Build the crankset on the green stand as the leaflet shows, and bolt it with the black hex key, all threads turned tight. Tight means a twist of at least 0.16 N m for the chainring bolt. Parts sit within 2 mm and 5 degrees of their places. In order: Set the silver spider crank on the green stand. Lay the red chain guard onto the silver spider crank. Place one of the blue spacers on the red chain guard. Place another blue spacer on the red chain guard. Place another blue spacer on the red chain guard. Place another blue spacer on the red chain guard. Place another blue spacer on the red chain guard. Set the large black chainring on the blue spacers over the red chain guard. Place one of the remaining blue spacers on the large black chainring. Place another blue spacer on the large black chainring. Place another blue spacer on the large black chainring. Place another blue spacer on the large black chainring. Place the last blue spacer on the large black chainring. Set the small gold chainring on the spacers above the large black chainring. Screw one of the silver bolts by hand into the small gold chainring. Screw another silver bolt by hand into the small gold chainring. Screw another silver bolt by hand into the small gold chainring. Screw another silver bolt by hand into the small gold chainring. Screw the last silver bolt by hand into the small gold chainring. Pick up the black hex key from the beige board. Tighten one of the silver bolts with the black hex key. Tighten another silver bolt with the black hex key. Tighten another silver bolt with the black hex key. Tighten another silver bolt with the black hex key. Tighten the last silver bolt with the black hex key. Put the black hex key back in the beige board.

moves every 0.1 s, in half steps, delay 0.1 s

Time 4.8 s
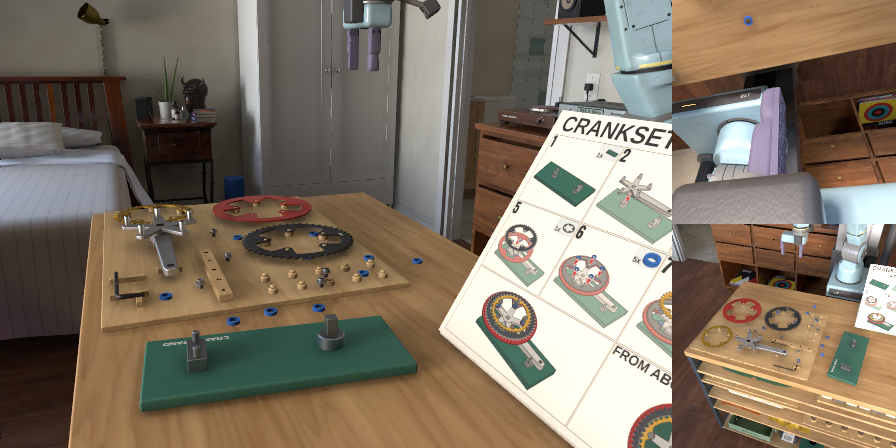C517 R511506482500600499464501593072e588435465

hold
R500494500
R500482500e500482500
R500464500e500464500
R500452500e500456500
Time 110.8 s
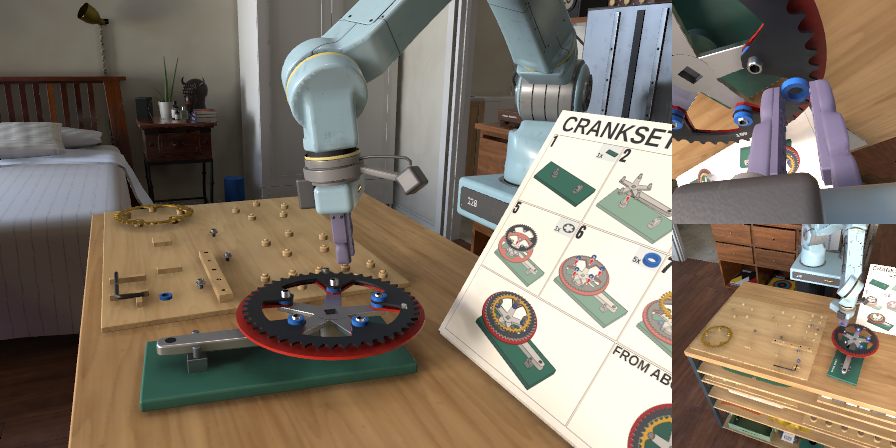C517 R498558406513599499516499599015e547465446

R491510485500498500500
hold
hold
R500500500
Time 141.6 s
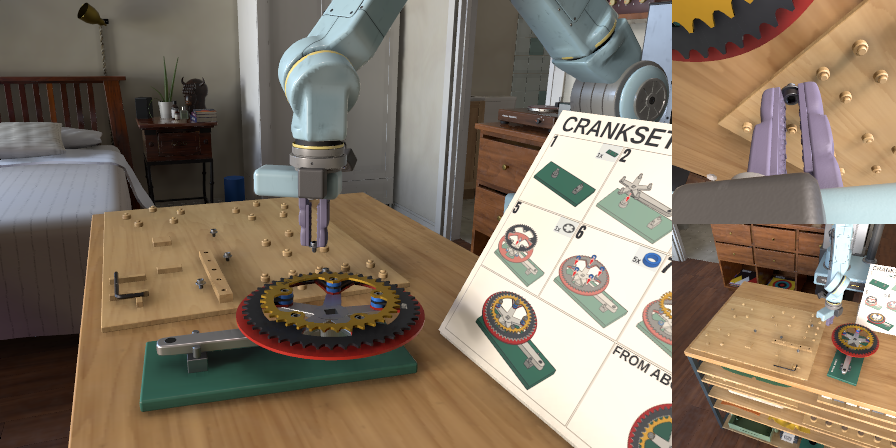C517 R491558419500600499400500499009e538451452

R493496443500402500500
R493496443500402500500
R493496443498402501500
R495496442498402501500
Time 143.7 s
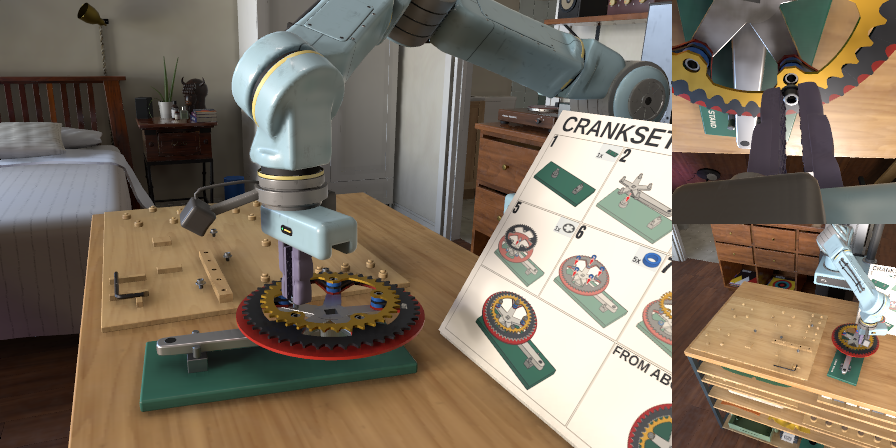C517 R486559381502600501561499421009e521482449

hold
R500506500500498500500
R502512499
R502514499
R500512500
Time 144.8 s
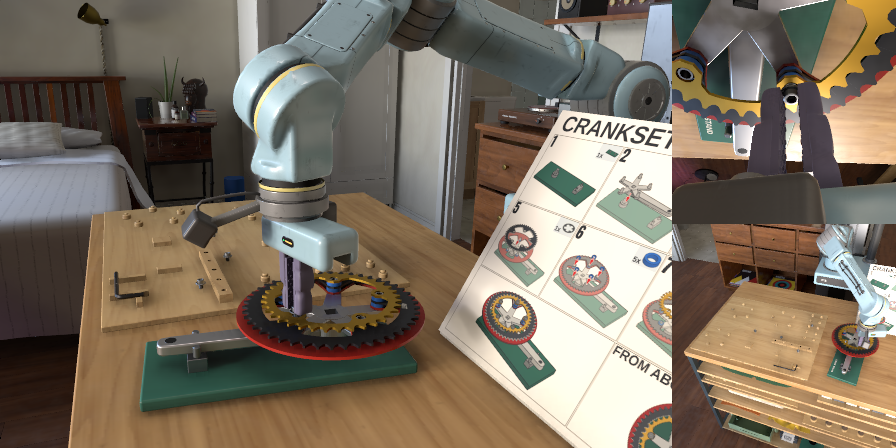C517 R486561381502600500561499421009e520483449

R501502502500548500500
R503502501500574500500e517472482
R504504500500596500500e534454460
R504504500500604500500e536458459
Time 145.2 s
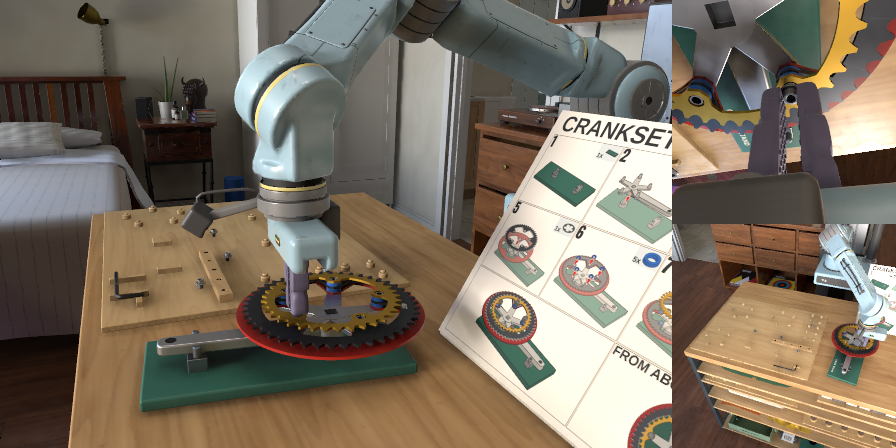C517 R487561381502600500514500401008e524478445

R504502500500606500497
R503502498500604500497
R503502498500604500497
R502502496500602500500
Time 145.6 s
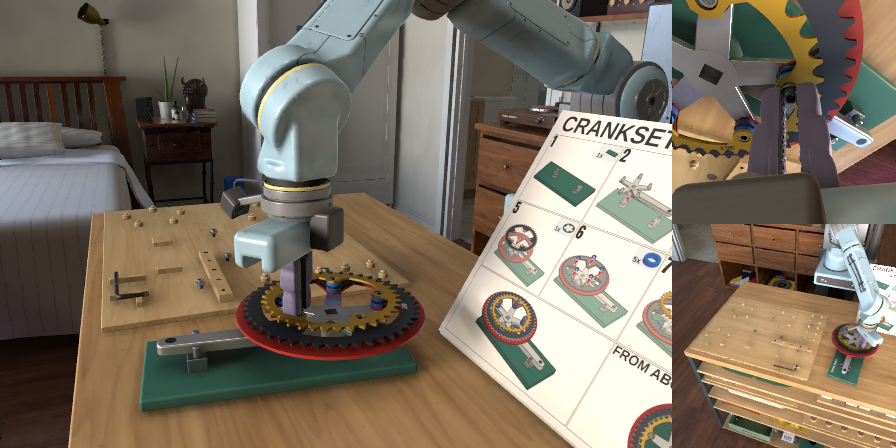C517 R488561381501600499439500421008e529473440

R502502496502606499500
R502502496502610499500
R502502496500608500500
R500502496500608500500
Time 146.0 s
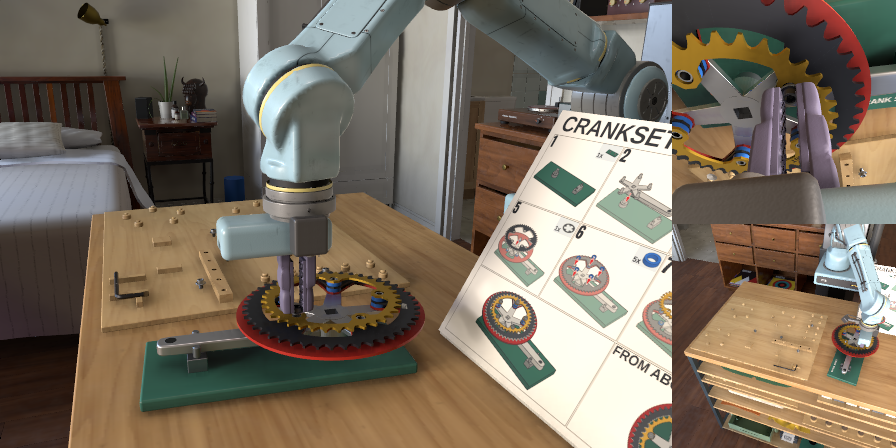C517 R488562380500600499401500488008e533470436

R500502496500608500500
R500504496502608499500
R498504497502608499500
R498502497500614500500
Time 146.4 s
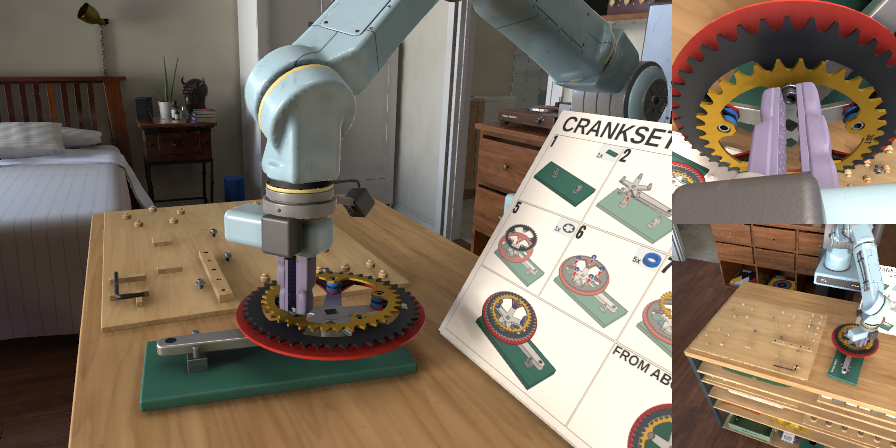C517 R487562380500600500424500565008e537470430

R496502498500612500500
R497504499500614500500
R497504499502614499500
R496504500502612499500
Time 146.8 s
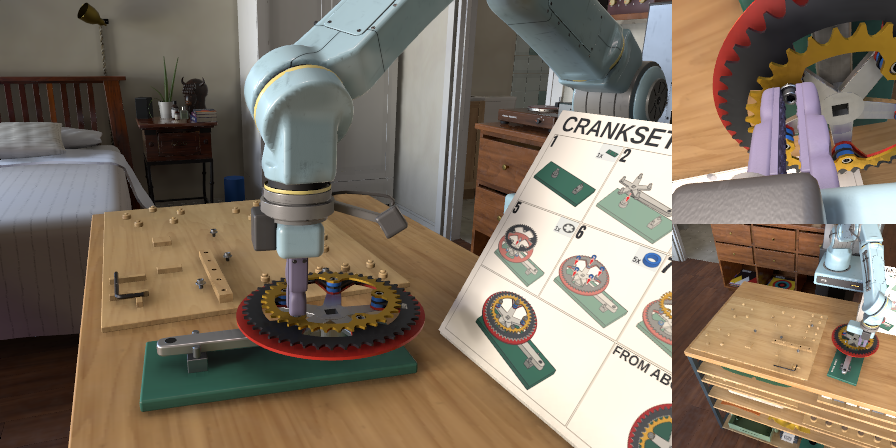C517 R487562379499600501497499600008e542470424

R497504502500616500500
R497504502500614500500
R498504504499614498500e513508480
R499504503500612500500
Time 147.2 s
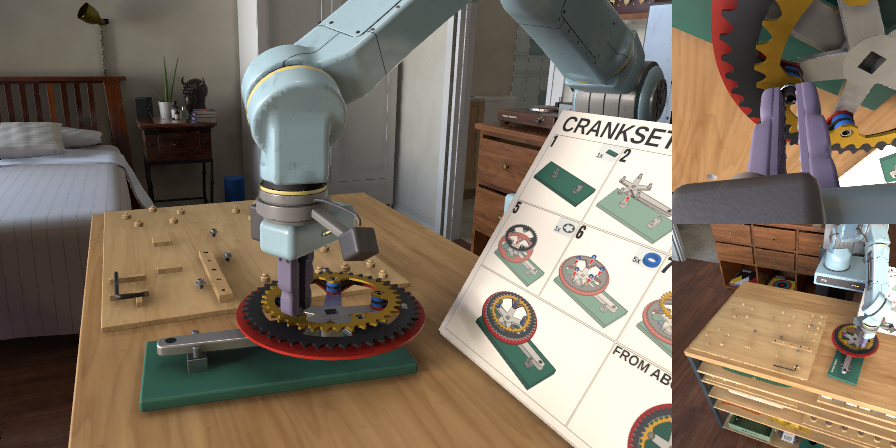C517 R486562380500600501574499568008e546471419

R500504504500614500500
R500504504500612500500
R502504503499612498500
R502504503499614498500
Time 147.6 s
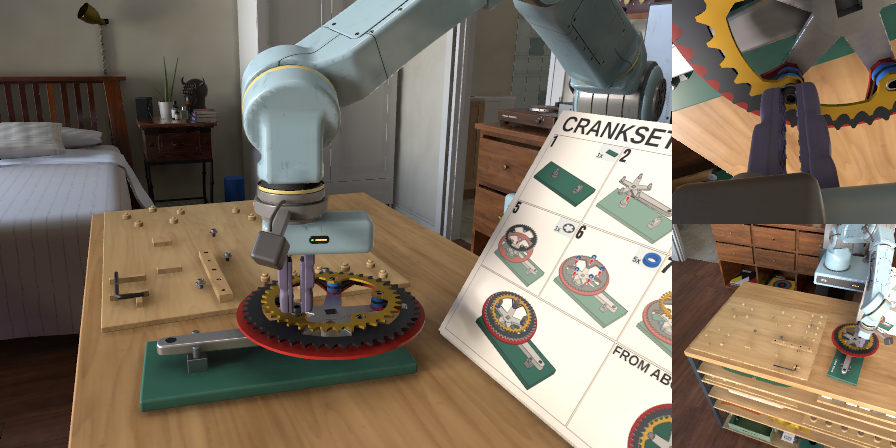C517 R486562381501600501598499479008e550473413

R504504502500614500500
R504504502502608499500
R504504502500584500500
R503504501500560500500
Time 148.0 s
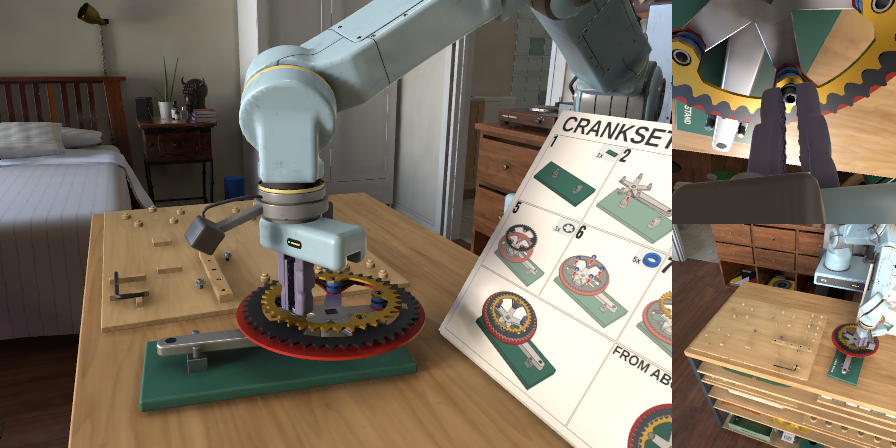C517 R486561381501600500561499420008e554475408

R503504501500530500500
hold
hold
R500504500500498500510
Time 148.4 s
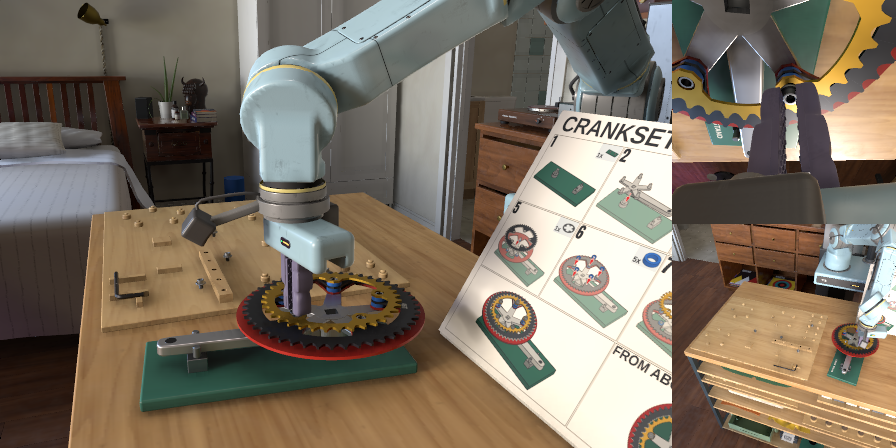C517 R486561381501600500554499416008e555476408

hold
hold
hold
R501502502
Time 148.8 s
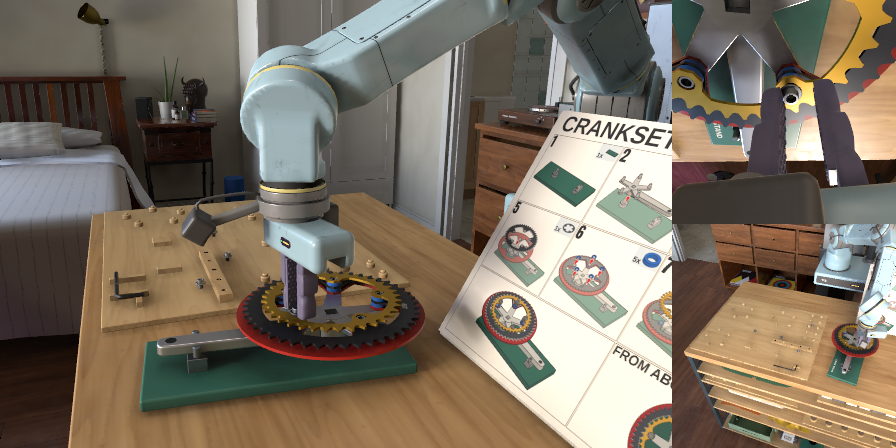C517 R486561381501600500554499416018e555476408

R499498503
R498492504
R498480504
R496472509500496500500
R489476528502482499500
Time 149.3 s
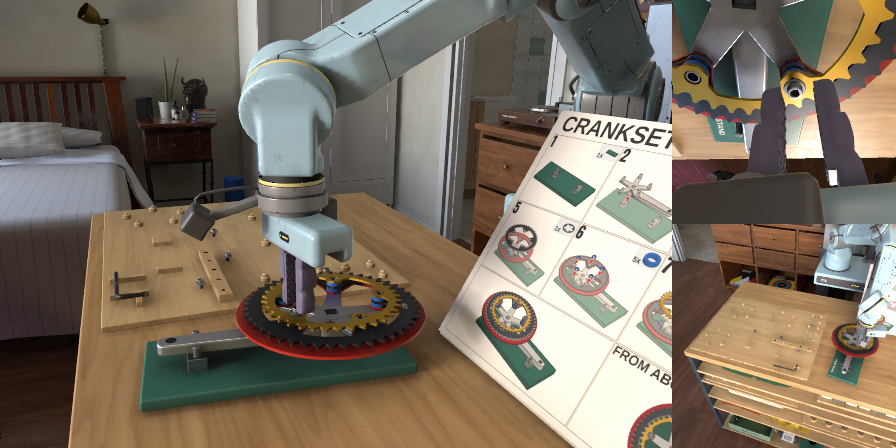C517 R486558383501600500555499416018e555473409

R479486553502464499500
R467496577500448500500
R461504592500438500500
R459510598500436500500
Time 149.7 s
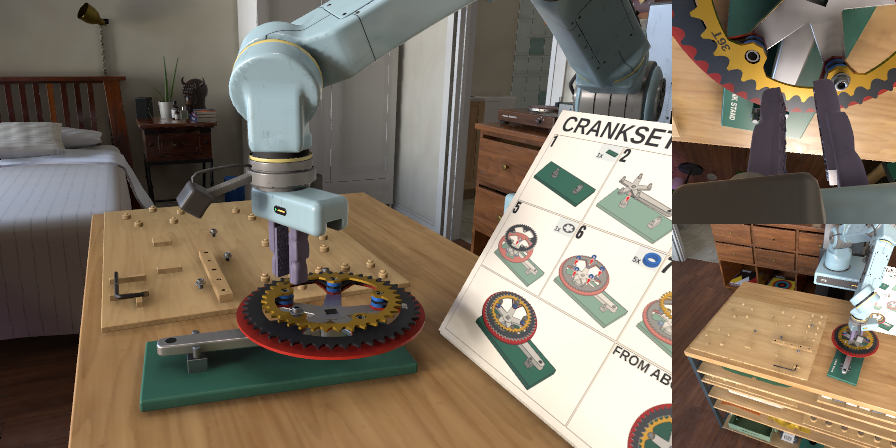C517 R481556395501600501577500436018e549468418

R459512598499436498500
R459512598500434500500e449484574
R457514602500434500500
R458512599500434500500
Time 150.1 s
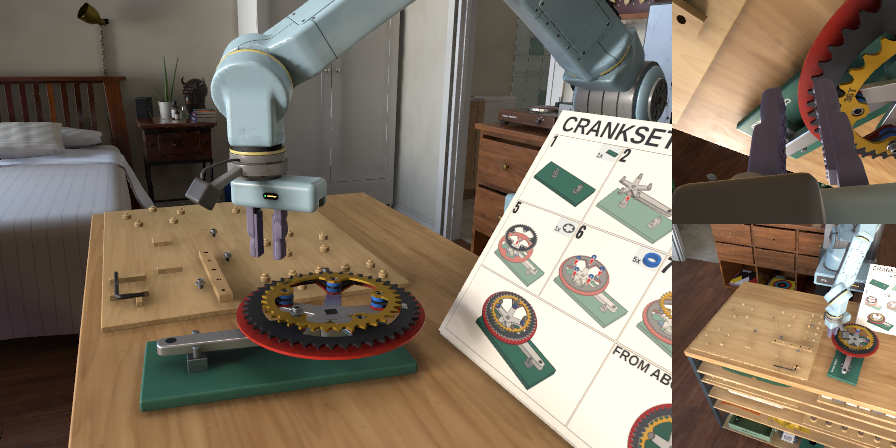C517 R472559417501600501598499481018e538464433

R459512598500436500500
R458512599500434500500
R458512599502434499500
R458514599502434499500
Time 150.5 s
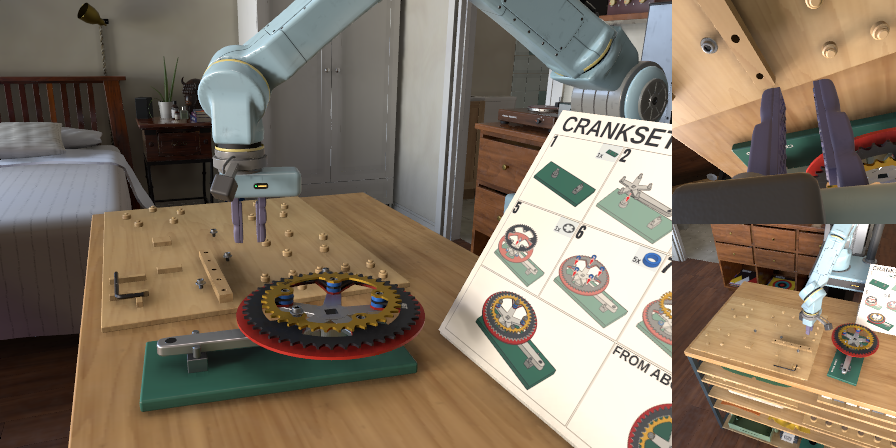C517 R463562438500600501596499529018e529465449

R459514598500434500500
R459512601498434501500
R459512601500432500500
R460514595500436500500
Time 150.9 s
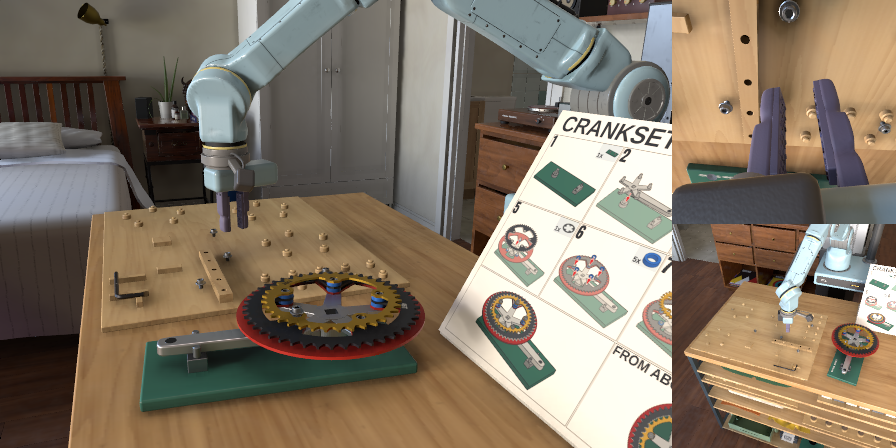C517 R453565463500600501565499576018e522469467

R461512592501438502500
R463512589501442502500
R467512577500448500500
R473516563500456500500
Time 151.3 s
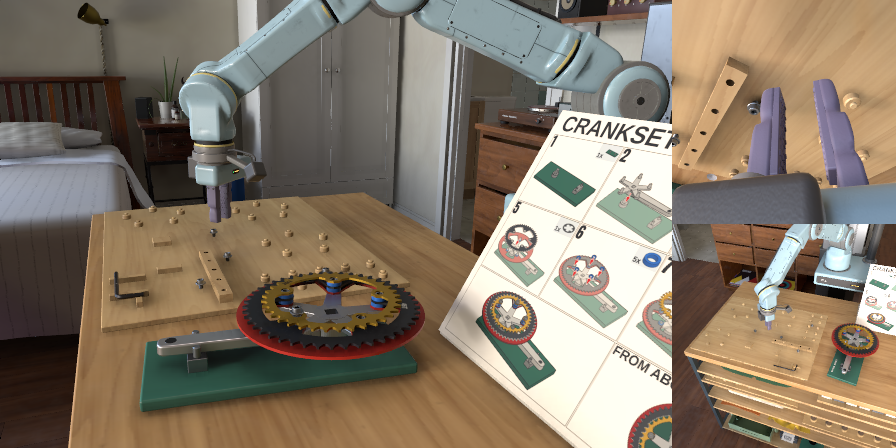C517 R446567479500600501532500595018e517476481

R479516553500464500500
R483520541500474500500
R488520526500482500500
R496512512
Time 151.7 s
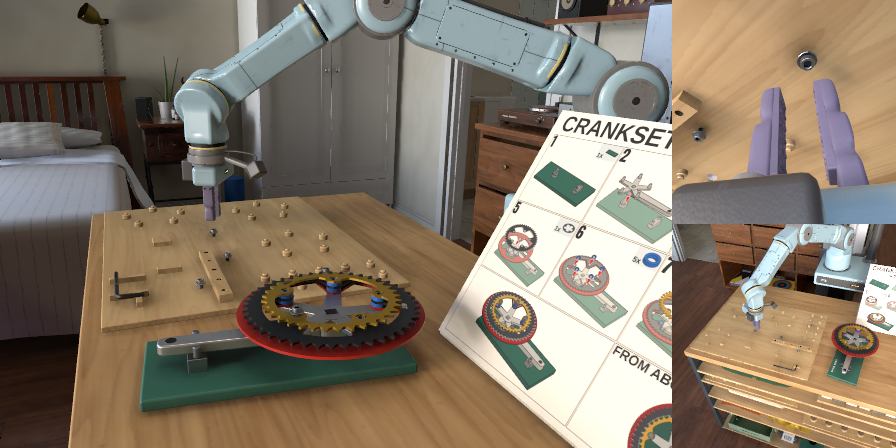C517 R442572490500600500506500600018e514483488

R499504503
hold
hold
hold
R501510502
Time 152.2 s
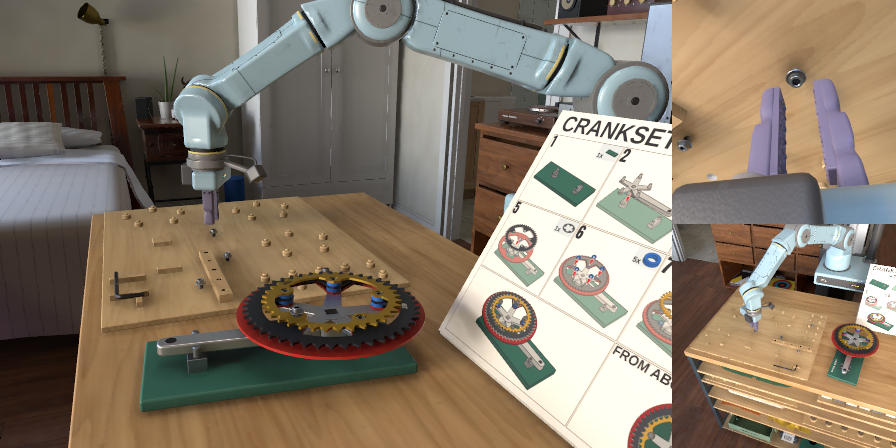C517 R442572491500600500505500600018e514483488

R502518503
R502522503
R501516502
R501510502
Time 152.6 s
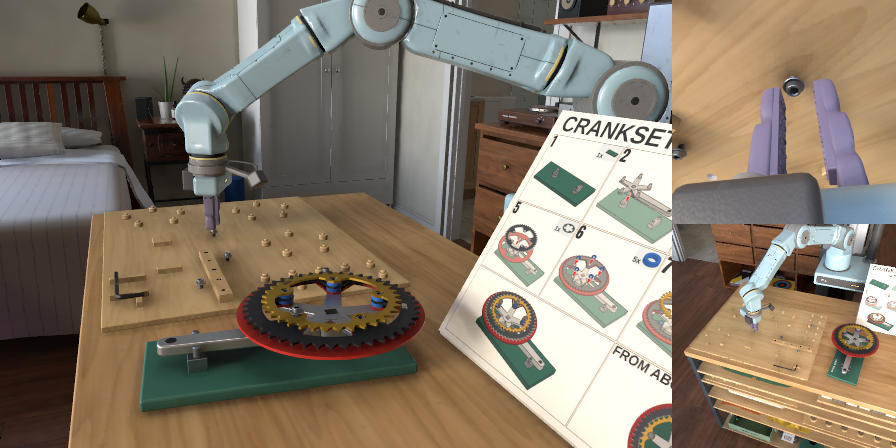C517 R442576491500600500505500600018e514485489

hold
R500502500
R500502500500500500489
hold
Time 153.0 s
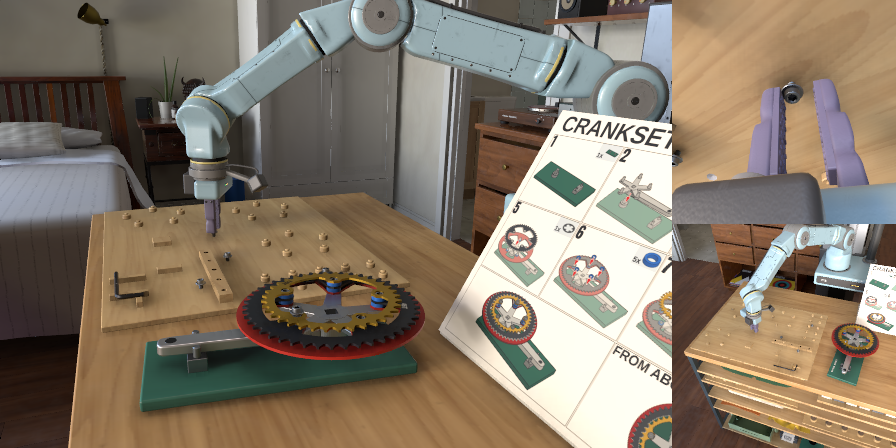C517 R442577491500600500505500600018e514486489

hold
hold
hold
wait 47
R500486500
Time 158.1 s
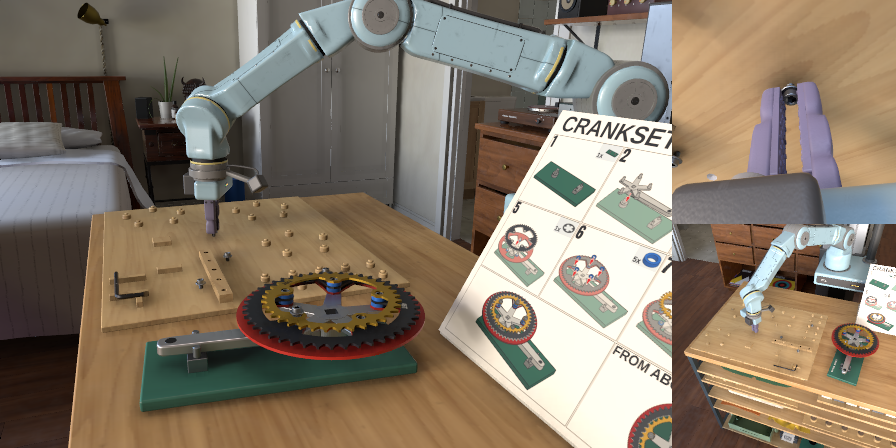C517 R442577491500600500505500600008e514486489

R502472496500496500500
R511466479501480502500
R523470458500458500500
R536476433500436500500
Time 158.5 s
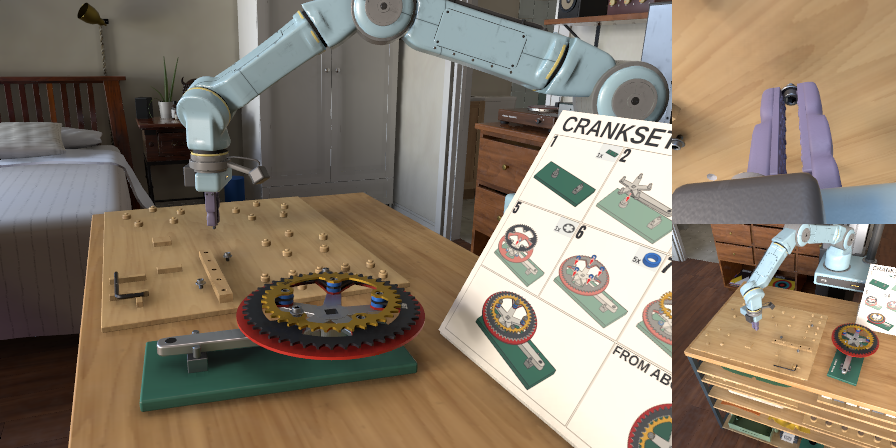C517 R444571488499600501495499600008e516479487

R546480418500418500500
R549482409500410500500
R551484408500406500500
R550486410500408500500e515468486
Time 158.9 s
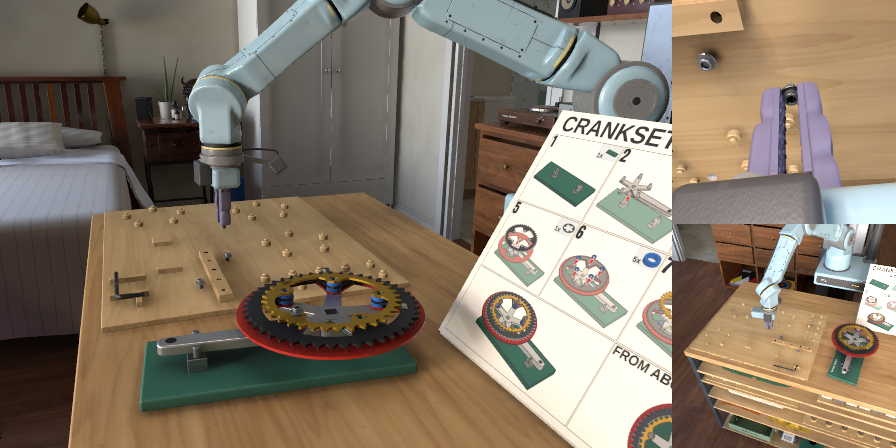C517 R454567470499600500438500578008e520469483

R551486408500408500500e515472486
R551486408500408500500
R552486405500406500500
R551486408500408500500
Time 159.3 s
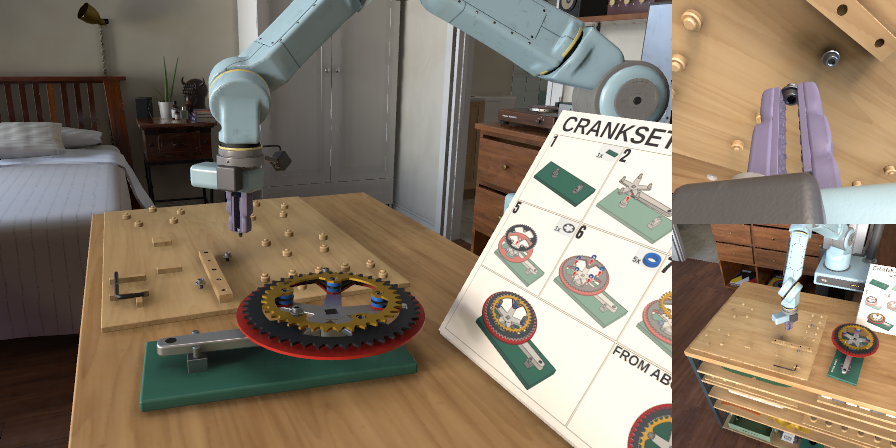C517 R465564450499600499402500519008e523463478

R552486409499408498500
R551486408499408498500
R551486408500406500500
R552486409500408500500
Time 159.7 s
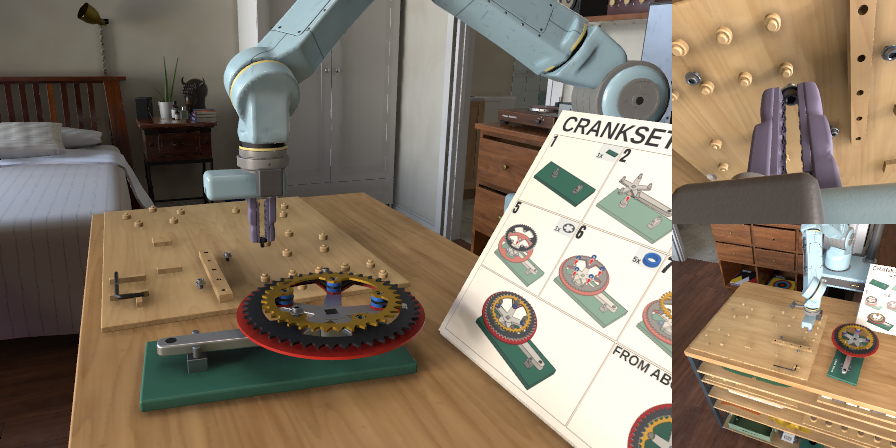C517 R475561430501600499413500451008e525461472

R552486409500408500500
R550488410500408500500
R551488408500406500500
R551486408500408500500
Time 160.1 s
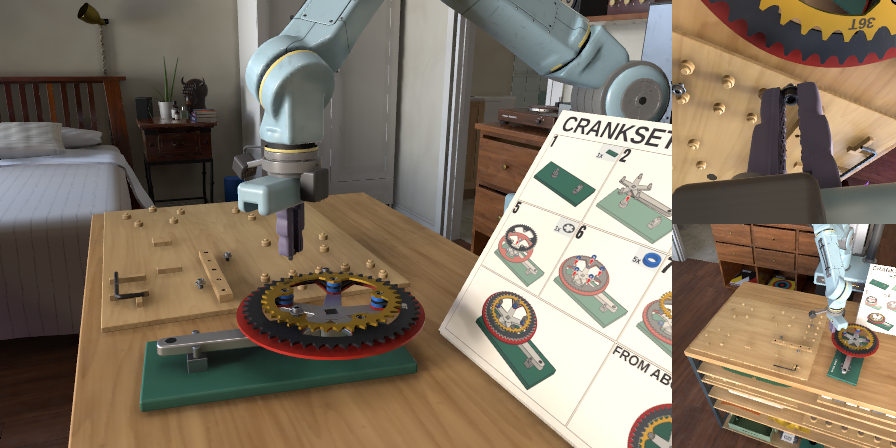C517 R486558410501600499465500406008e526462463

R549486411500410500500
R544490419500418500500
R543494424500424500500e501520460
R536500436500434500500
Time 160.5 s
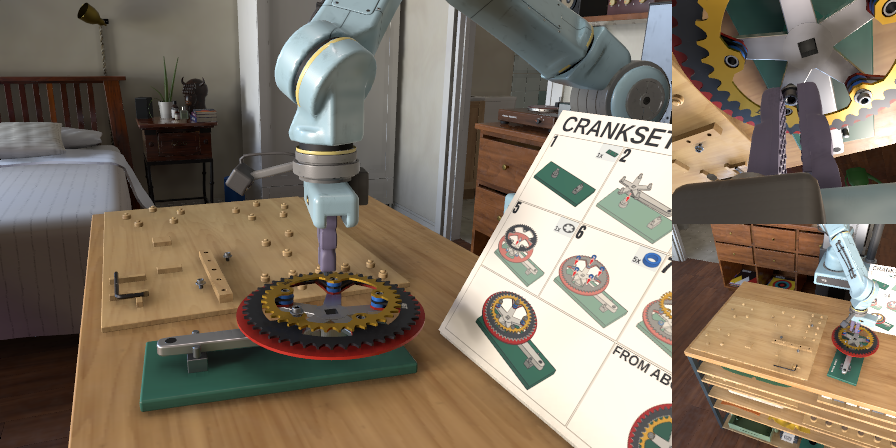C517 R498555390501600500536500407008e527465454

R530506449500446500500
R521518461499462498500
R513522476499476498500
R505516490500488500500
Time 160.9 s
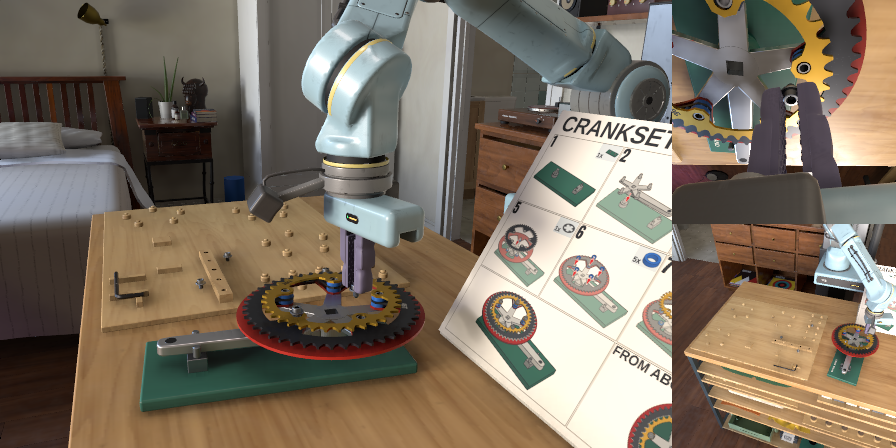C517 R502558381502600500561499421008e527469448

hold
R500500500
hold
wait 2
R500504500
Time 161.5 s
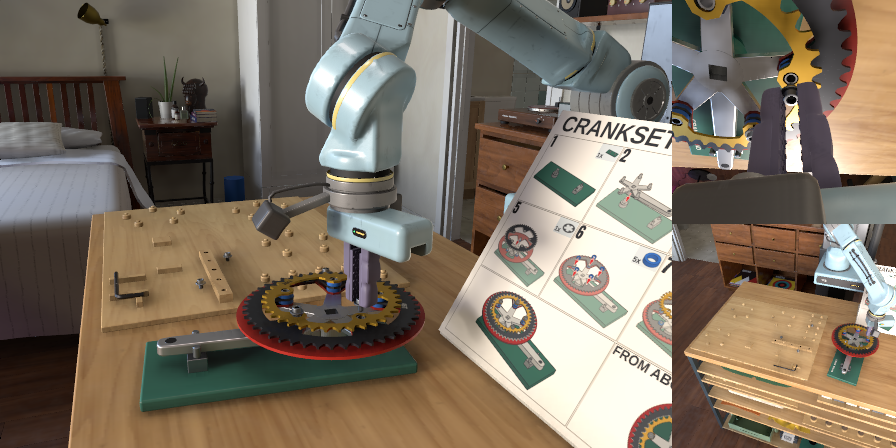C517 R502559381502600501564499423008e527470447

R500510500
R500514500
R500514500
hold
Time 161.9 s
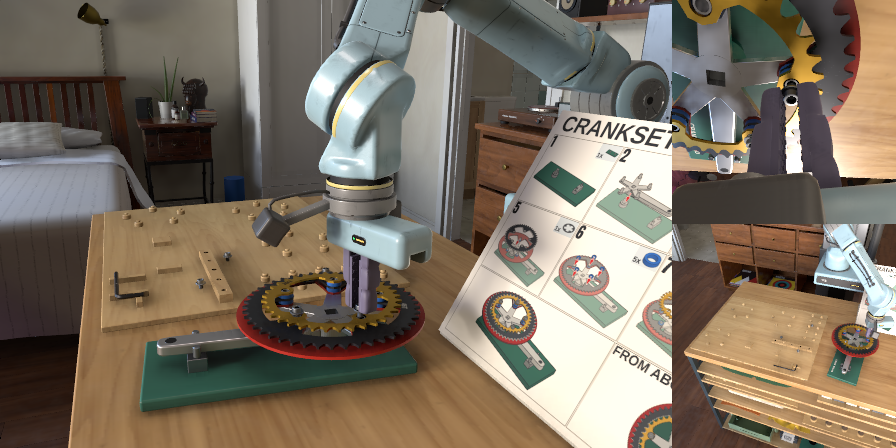C517 R502562380502600500564499423008e526471447

hold
hold
R500502500500524500500
R503502501500550500500
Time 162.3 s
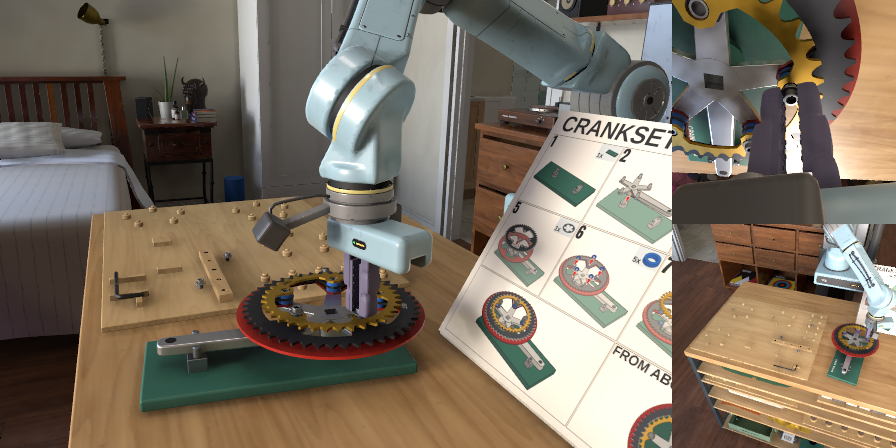C517 R503562381502600500558499419008e527471447

R503502501502574499500e526474474
R503502501500592500500e536466466
R503500501500604500500
R503500501500604500500
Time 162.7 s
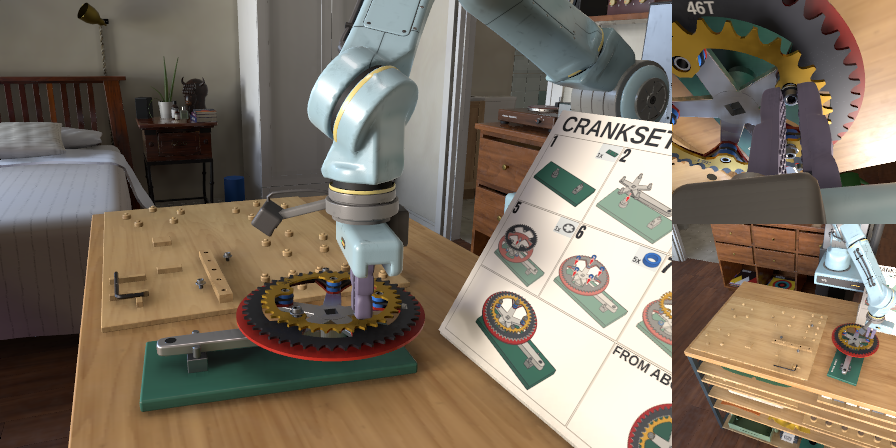C517 R503562381502600500497500400008e532466442

R503502498500608500500
R503502498501608502500
R503502498500610500500
R502502496500612500500
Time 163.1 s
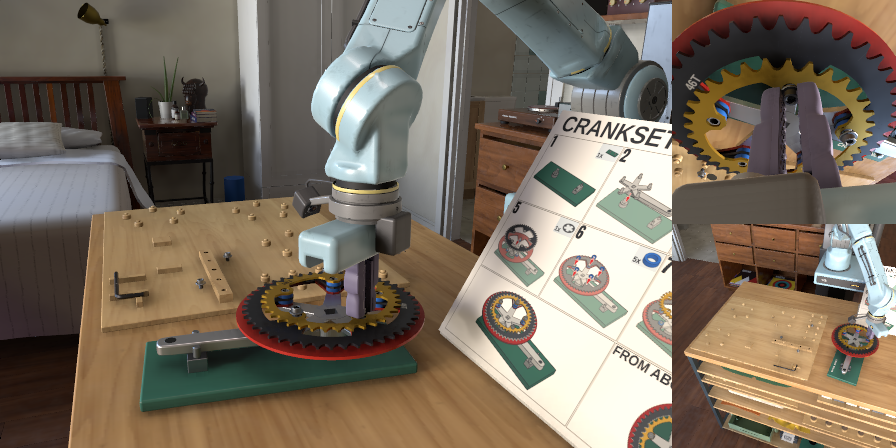C517 R504562380501600499426500433008e537462437

R501502497500614500500
R501502497500612500500
R501502497502612499500
R500502496502612499500
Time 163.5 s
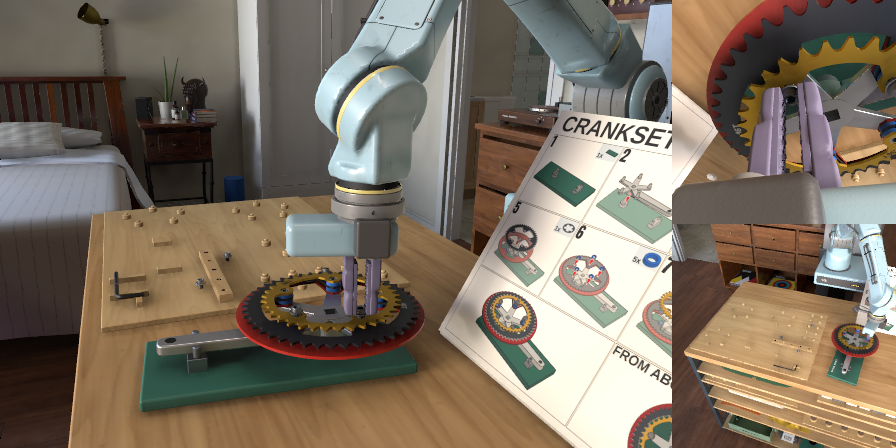C517 R504562379500600499401500512008e543460431

R498502497502612499500
R498502497500614500500
R496502498500612500500
R497502499502614499500
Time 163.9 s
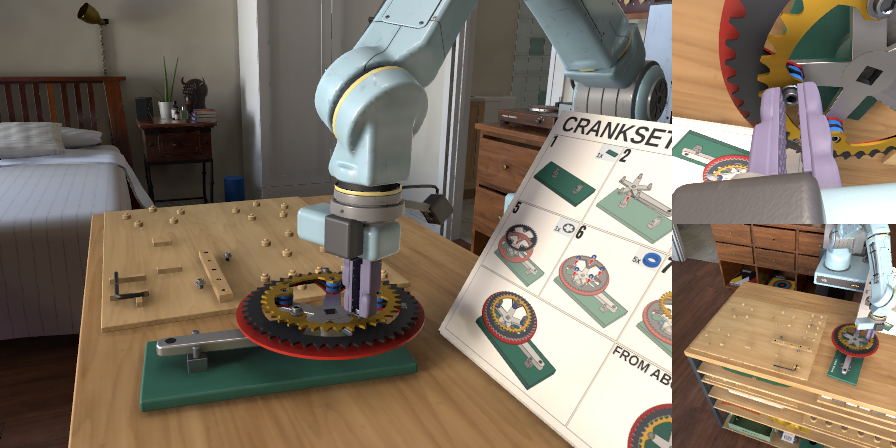C517 R503562379499600499443500582008e549460424

R497502499502614499500
R496502500500614500500
R497502502500614500500
R497502502502612499500
